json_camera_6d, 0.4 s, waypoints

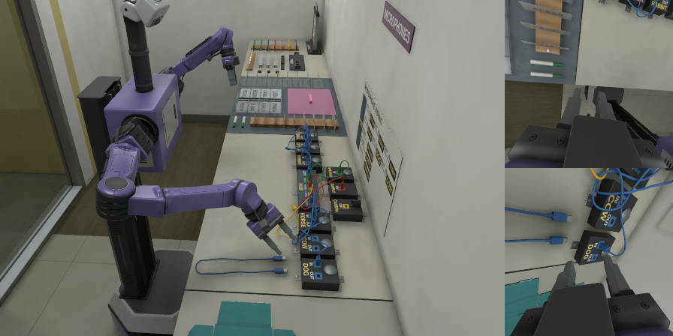R 96 224 1199, 61 73 32, 73 -67 13, 50. L -88 -402 1895, 19 93 32, -12 35 -93, 28. Base. Camera 951, 0 -84 -54
{"right": {"position": [0.096, 0.224, 1.199], "rotation": [-0.312, -0.155, 0.937, 0.731, -0.669, 0.133], "gripper": 0.050}, "left": {"position": [-0.088, -0.402, 1.895], "rotation": [0.975, -0.136, -0.177, -0.120, 0.349, -0.929], "gripper": 0.028}, "base": [0.000, 0.000, 0.000]}

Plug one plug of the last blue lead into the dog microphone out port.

{"right": {"position": [0.082, 0.228, 1.194], "rotation": [-0.636, 0.342, 0.692, 0.306, -0.712, 0.632], "gripper": 0.050}, "left": {"position": [-0.088, -0.402, 1.895], "rotation": [0.975, -0.136, -0.177, -0.120, 0.350, -0.929], "gripper": 0.028}, "base": [0.000, 0.000, 0.000]}
